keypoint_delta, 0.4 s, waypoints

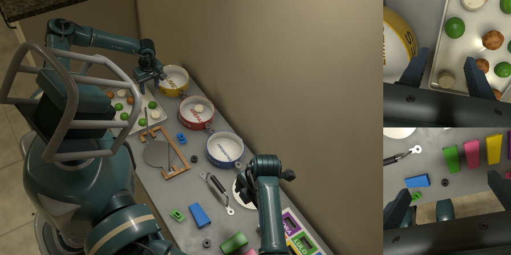R 207 968 461, 1 100 0, 50 0 -87, 110. L -124 1134 1049, 1 100 0, -85 1 -53, 52. Base. Camera 1214, 3 80 60, 100 -4 0

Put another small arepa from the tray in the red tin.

R500500500500500500500500500 L396516524519500480480501521
